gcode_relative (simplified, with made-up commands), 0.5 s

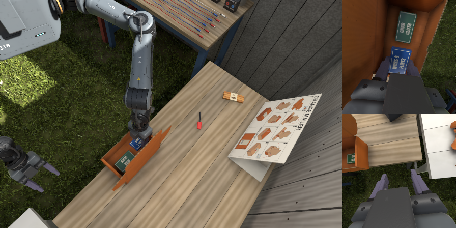R 581 -180 149, 53 20 -83, 31 -95 -3, 64. L 619 194 100, 11 -13 -99, -96 -27 -7, 48. Base. Camera 912 39 1025, -31 34 -89, 58 81 10

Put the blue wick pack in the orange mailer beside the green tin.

T2 G91 G1 X2.7 Y-4.1 Z-74.1 A2.6 B4.9 C-0.4 S61.9
